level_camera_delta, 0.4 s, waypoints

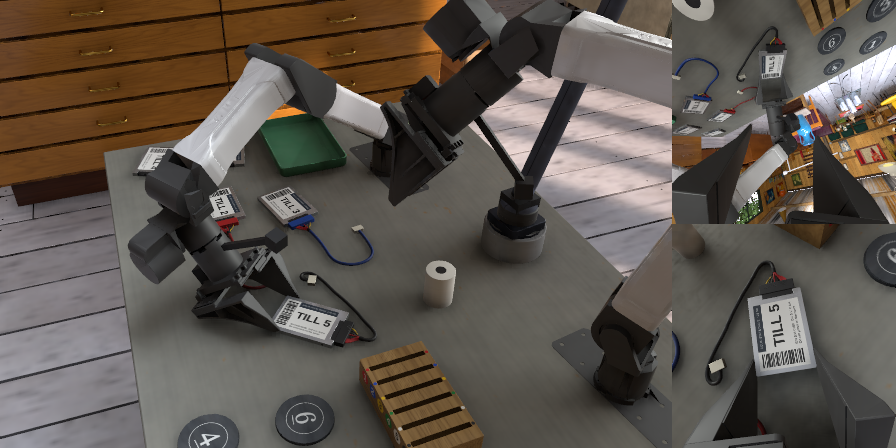R -82 699 716, 52 83 -21, -36 -1 -93, 69. L 85 485 703, -72 70 -5, -33 -40 -86, 75. Camera 1534, 0 61 80, 100 1 0

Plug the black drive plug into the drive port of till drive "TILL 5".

R500500500500500500506 L500501500501500501500
